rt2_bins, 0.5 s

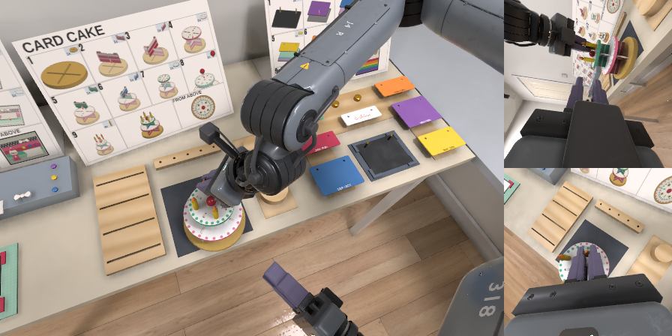R 450 -71 131, 58 17 -80, 29 -96 0, 10. L 243 -28 121, 100 -6 -1, -1 1 -100, 20. Base. Camera 231 82 646, 30 -41 -86, -75 -65 5

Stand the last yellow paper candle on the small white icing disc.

0 128 128 128 128 128 128 188 128 128 128 128 128 128 201 128 128 128
